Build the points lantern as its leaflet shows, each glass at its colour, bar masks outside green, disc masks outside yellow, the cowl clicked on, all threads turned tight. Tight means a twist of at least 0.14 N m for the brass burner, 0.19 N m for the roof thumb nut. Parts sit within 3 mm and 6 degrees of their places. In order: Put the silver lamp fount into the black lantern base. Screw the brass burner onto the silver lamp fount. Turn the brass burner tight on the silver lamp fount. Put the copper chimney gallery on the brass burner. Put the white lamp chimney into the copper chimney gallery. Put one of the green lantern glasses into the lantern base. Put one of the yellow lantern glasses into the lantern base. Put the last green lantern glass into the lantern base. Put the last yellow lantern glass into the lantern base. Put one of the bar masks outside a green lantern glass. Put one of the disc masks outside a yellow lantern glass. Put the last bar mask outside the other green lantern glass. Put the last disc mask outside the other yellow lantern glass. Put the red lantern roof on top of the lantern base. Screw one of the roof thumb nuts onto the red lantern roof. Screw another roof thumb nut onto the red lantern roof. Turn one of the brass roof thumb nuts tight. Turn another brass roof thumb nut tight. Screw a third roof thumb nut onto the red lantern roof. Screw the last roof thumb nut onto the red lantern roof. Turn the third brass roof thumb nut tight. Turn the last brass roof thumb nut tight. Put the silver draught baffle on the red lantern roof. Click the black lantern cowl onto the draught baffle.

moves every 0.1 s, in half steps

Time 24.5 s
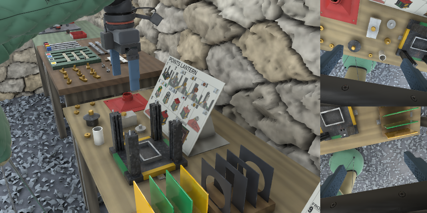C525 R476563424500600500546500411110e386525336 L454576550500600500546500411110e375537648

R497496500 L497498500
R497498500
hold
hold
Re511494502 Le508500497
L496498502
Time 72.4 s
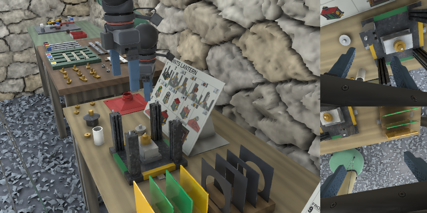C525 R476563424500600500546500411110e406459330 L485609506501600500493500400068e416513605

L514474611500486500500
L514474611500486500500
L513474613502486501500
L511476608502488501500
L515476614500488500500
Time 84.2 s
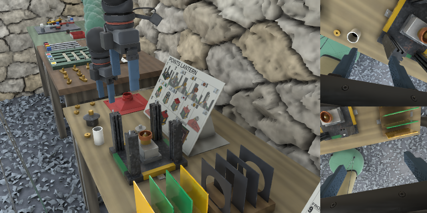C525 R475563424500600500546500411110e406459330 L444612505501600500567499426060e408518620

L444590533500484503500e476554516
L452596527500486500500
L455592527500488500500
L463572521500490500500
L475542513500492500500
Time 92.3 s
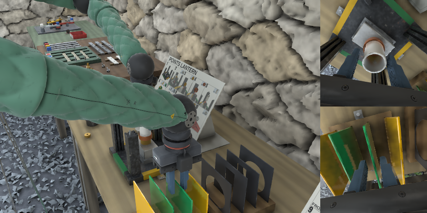C525 R506630403499600500590500544024e418512334 L481628482500600500577500436052e418530585

hold
R497496500
hold
hold
hold
R497484500 L496486502
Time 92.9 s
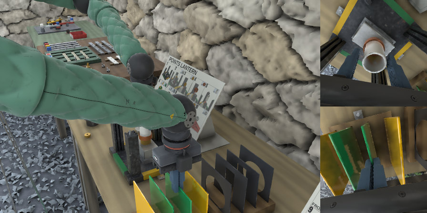C525 R506630403500600501590500544003e418512334 L481627482500600500577500436052e418530585

R497464500 L496468505
R496434505 L493448520500494500500
R492404512 L486434546500488500500
R482392527 L479440572500482500500
R469396547 L474460594500476500500
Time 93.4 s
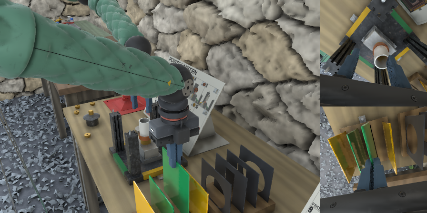C525 R503610407500600501590500544003e417498332 L478615494500600500583500445052e417522597

R460408564 L470480604500472500516
R459414568 L472490605500470500500
R457418571 L473498604500470500500
R455418572500500500500 L473508604500472500500
R455420572 L473516604502472501500
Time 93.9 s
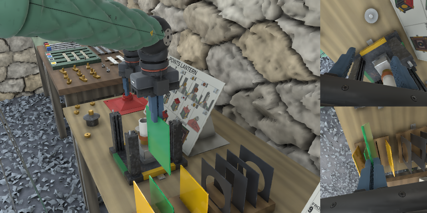C525 R493588425500600500590500544003e417492331 L471615521500600500595499468068e406520621

R452422573 L472522605502472501500
R450428578 L471524603500472500500
R448440584 L470526601500472500500
R444456592 L471526603500472500500
R443474596 L473526601500472500500
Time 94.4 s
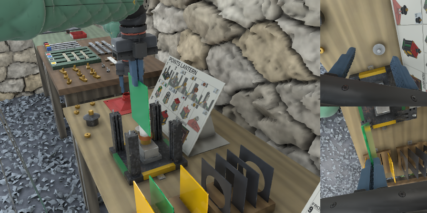C525 R479573448500600500590500544003e421504335 L464622549500600500600500494068e392523641

R441486597 L474524602500472500500
R440492599 L473524601500472500500
R441508595 L471526603500472500500
R449530583 L471526600500472500500e450506542
R460544561 L471524603500472500500
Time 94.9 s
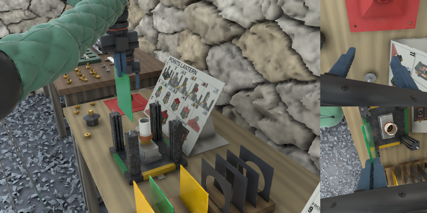C525 R466577472500600500590500544003e430533350 L458629576500600500598500520068e375524656

R478546531 L473524601501472498500
R489536509 L471526603502472501500
R494514500 L474524597500474500500
L477520587500478500500
L482516564500484500500
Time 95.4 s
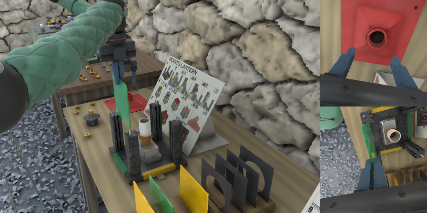C525 R464583474500600501590500544003e431539353 L452636601500600500591500542068e360526667

L490506536500490500500
L495502514
hold
L498496499501500498500
L497496500
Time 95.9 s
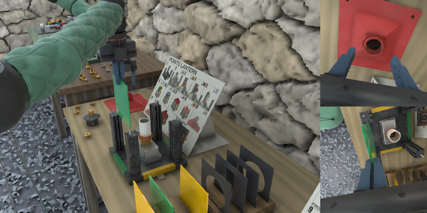C525 R464583474500600501590500544003e431539352 L451637604500600500589500545068e357526669

hold
R496498502
R496506502
R497510500
R497510500
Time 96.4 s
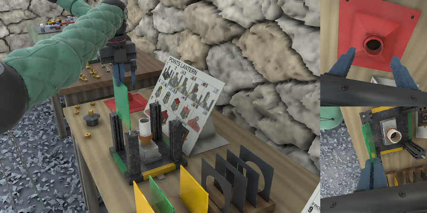C525 R464585474500600500590500544003e430540353 L451637604500600500589500545068e357526669

R497508500
R497506500
R497502500
hold
hold
hold
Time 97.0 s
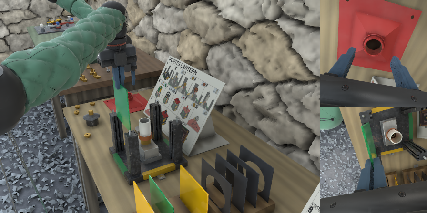C525 R464587474500600501590500544003e430540352 L451637604500600500589500545068e357526669

R497514500
R497536500
R497562500
R497580500
R497592500
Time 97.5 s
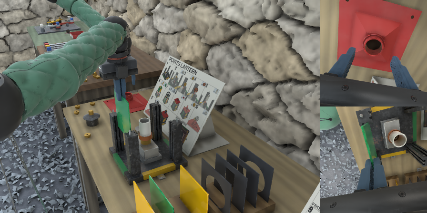C525 R464597474500600501590500544003e428545353 L451637604500600500589500545068e357526669

R497590500
R497580500
R494570500
R496544502
R497526500
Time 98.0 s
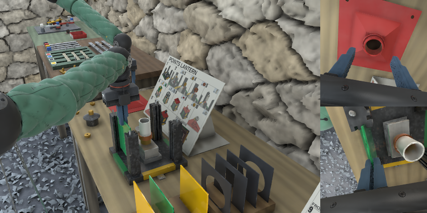C525 R464620474500600500590500544003e424552355 L451637604500600500589500545068e357526669

R497516500
R497512500500500500519
R497504500
hold
R497498500
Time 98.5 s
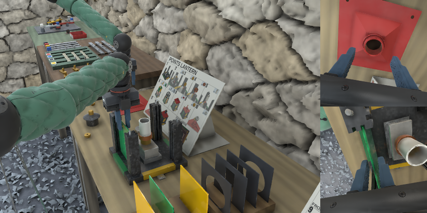C525 R464624474500600501590500544018e424553355 L451637604500600500589500545068e357526669

R497494500
R498476499
R501456496
R510432482
R522420463
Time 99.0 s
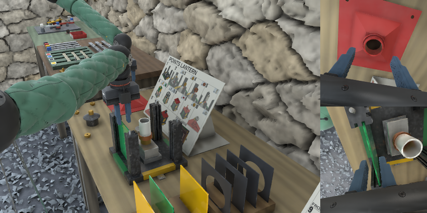C525 R465616472500600501590500544022e425549353 L451637604500600500589500545068e357526669

R539432441
R550452422
R555472413
R559482408
R558492410
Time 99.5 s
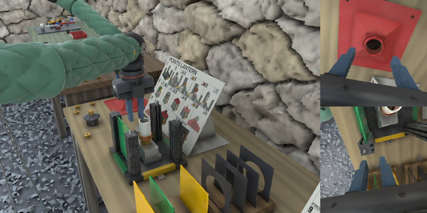C525 R477605455500600501590500544022e423526341 L451637604500600500589500545068e357526669

R559496408
R558498410
R559496408
R559496405
R556498408498500499500
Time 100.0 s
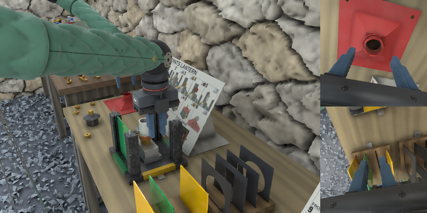C525 R495605428500600501590500544022e419507334 L451637604500600500589500545068e357526669

R558496410
R559496408
R556496411
R552498416
R540496434
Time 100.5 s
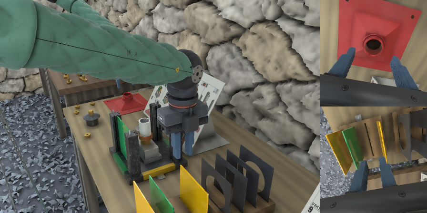C525 R509605406500600500590500544022e418499332 L451637604500600500589500545068e357526669

R527496454
R511496478
R501496493
hold
hold
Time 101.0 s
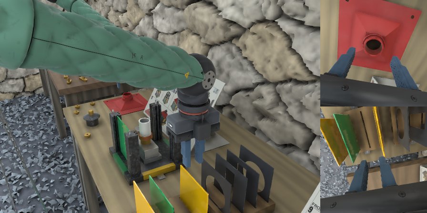C525 R515605397500600500590500544022e418498332 L451637604500600500589500545068e357526669

R498512511
R499530523
R501556538
R505570546
R501574541
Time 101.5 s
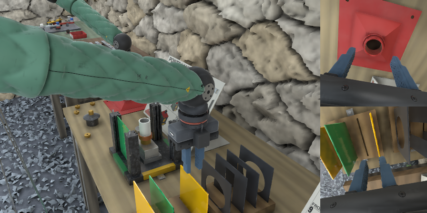C525 R515616404500600500590500544022e420513335 L451637604500600500589500545068e357526669

R500564527
R498546511
R496532505
R497516500
R496510502
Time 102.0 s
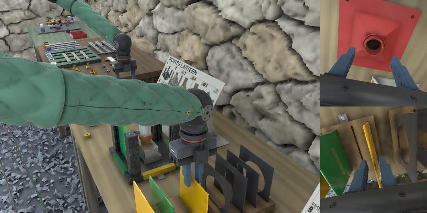C525 R516629408500600500590500544022e421524339 L451637604500600500589500545068e357526669

hold
hold
R498494499500500500478
hold
hold
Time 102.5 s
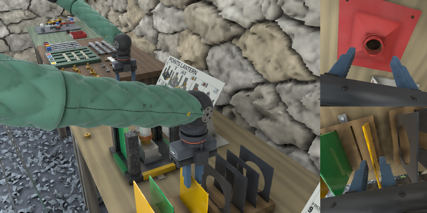C525 R516630408500600500590500544016e421525339 L451637604500600500589500545068e357526669

hold
R497492500
R497476500
R497450500
R496418502498502499500
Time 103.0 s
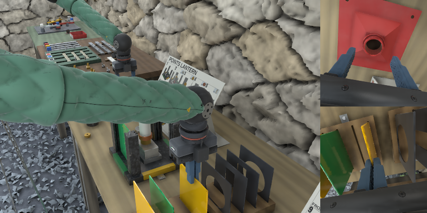C525 R516625408500600500590500544003e420522338 L451637604500600500589500545068e357526669

R493398508500506500500
R486400522500518500500
R480420538500530500500
R476438548500538500500
R475448550500540500500
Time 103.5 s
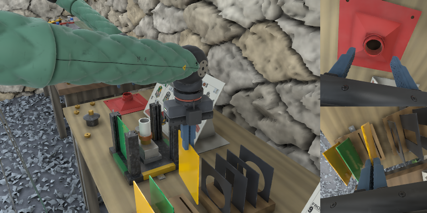C525 R513604415500600500597500526003e420511335 L451637604500600500589500545068e357526669

R474454551500540500500
R474456551501538498500
R472456550501538498500
R472454550500540500500
R475456550500538500500
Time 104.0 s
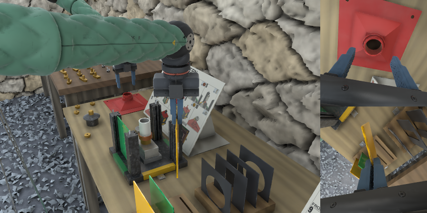C525 R506593428500600500599500490003e422512336 L451637604500600500589500545068e357526669

R474456551500538500500
R474454551500540500500
R475454550500540500500
R474456551500538500500
R472456550500538500500
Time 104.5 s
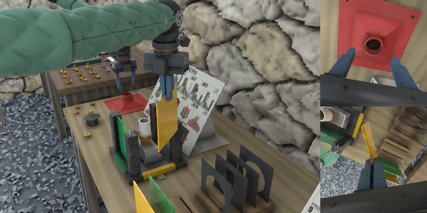C525 R500582442500600499589499455003e425519340 L451637604500600500589500545068e357526669

R471458552500540500500
R474460551501540498500
R474466551501538498500
R473472549500538500500
R473482549502538501500
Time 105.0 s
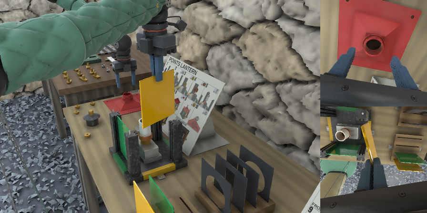C525 R494573456500600499567499426003e429528347 L451637604500600500589500545068e357526669

R476490548500538500500
R476514546500534500500
R480538538500528500500
R486546522500518500500
R492540506
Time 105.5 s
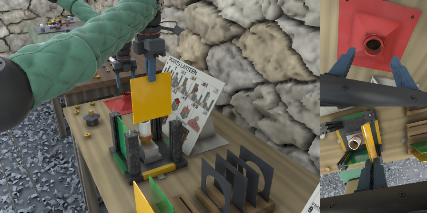C525 R489580466500600499545499410003e432539354 L451637604500600500589500545068e357526669

R494524500
hold
hold
hold
hold
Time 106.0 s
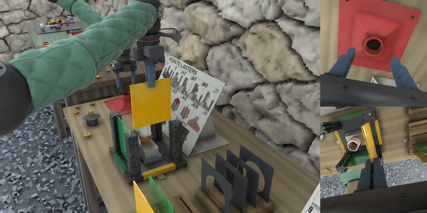C525 R489583466500600499544499410003e432541354 L451637604500600500589500545068e357526669

R499502502
R499508502
R499510502
R497508500
R496506502
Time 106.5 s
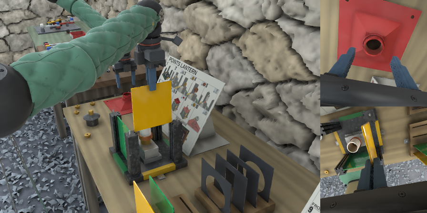C525 R489586466500600499544499410003e431542354 L451637604500600500589500545068e357526669

R496506502
hold
hold
hold
R497514500
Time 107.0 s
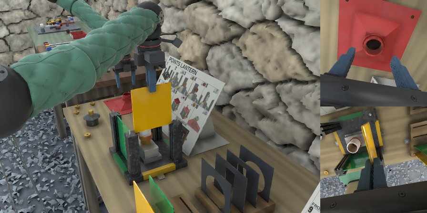C525 R489587466500600499544499410003e431542354 L451637604500600500589500545068e357526669

R497536500
R496562499
R497578500
R497588500
R497588500
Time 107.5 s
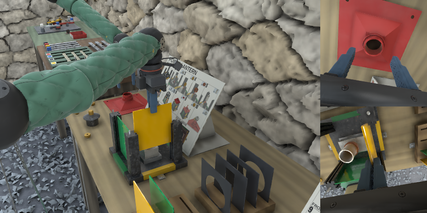C525 R489608466500600499544499410003e428548355 L451637604500600500589500545068e357526669

R497582500
R497568500
R497546500
R497526500
R497514500
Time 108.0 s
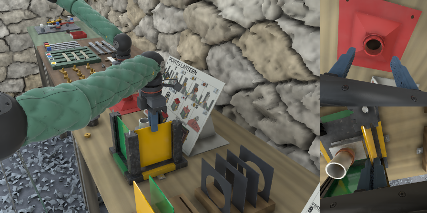C525 R489622466500600499544500410003e426554357 L451637604500600500589500545068e357526669

R497512500500500500519
hold
hold
hold
R497494500
R497478500
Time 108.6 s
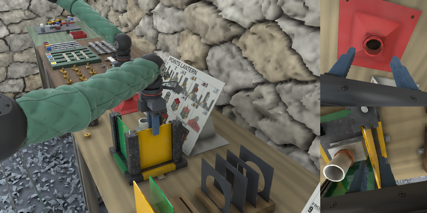C525 R489624466500600499544500410022e425555357 L451637604500600500589500545068e357526669

R497456497501498498500
R499436483501490498500
R499428465500480500500
R501446448500470500500
R500470439500464500500
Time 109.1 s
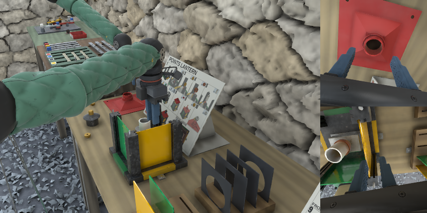C525 R490610459500600500556500417022e425543350 L451637604500600500589500545068e357526669

R503484436500464500500
R503490436499464502500
R501494435499462502500
R501494435500462500500
R501492435500464500500
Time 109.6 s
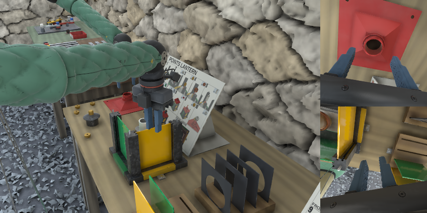C525 R491608442500600500581500441022e421525339 L451637604500600500589500545068e357526669

R501492435500462500500
R501492435500462500500
R501492435500464500500
R501492435500464500500
R503492436500462500500
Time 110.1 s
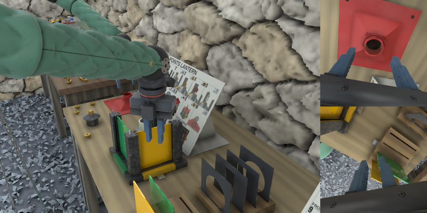C525 R492607425500600500596500472022e418504333 L451637604500600500589500545068e357526669

R501492435500462500500
R501492435500464500500
R501492435498462499500
R501492435500462497500
R501492435500462500500
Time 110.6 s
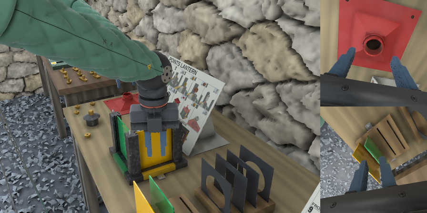C525 R493606409500600500600500504022e416484331 L451637604500600500589500545068e357526669

R501492435500464500500
R501492435500464500500
R502492438500464500500
R501494448500468500500
R500492457500474500500
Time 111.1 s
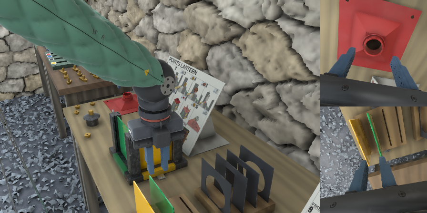C525 R494605391500600500592500538022e414471331 L451637604500600500589500545068e357526669

R497494476500486500500
hold
R497496500
hold
R497500503
R498512511
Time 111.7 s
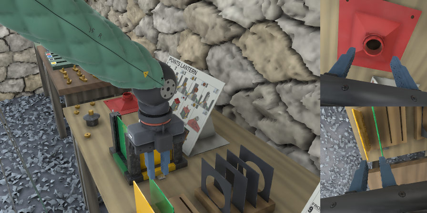C525 R494605388500600500590500544022e413469331 L451637604500600500589500545068e357526669

R500530521
R502554537
R502572547
R500576540
R500564527
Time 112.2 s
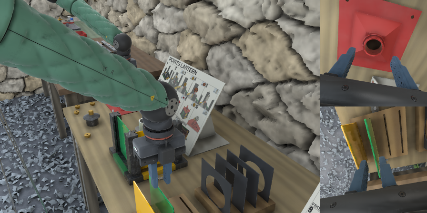C525 R495620396499600501590500544022e416490331 L451637604500600500589500545068e357526669

R499548513
R496532505
R496518502
R497508500
hold
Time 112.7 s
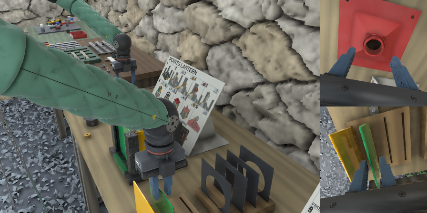C525 R496629398500600500590500544022e416500331 L451637604500600500589500545068e357526669

hold
R497496500498500499478
R497496500
hold
hold
